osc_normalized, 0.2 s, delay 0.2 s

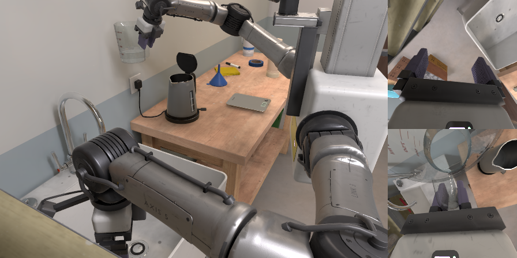R 647 -260 1316, 41 -22 -89, -49 -87 -1, 22. L 406 486 1180, 4 -2 -100, 34 -94 3, 94. Base. Camera 201 786 1603, 20 -83 -51, -97 -24 0

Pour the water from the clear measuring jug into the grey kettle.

[-0.031, -0.043, -0.129, 0.019, 0.032, -0.212, 1.00, 0.000, 0.000, 0.000, 0.000, 0.000, 0.000, -1.00, 0.000, 0.000, 0.000]
